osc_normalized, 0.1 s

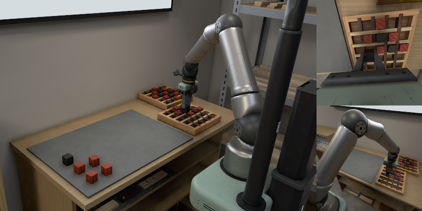R 504 -263 903, 0 0 -100, 2 -100 0, 30. Camera -338 930 1530, 60 -69 -40, -74 -67 6

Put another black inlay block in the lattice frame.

[0.002, 0.001, -0.026, 0.000, 0.000, 0.000, 0.64]
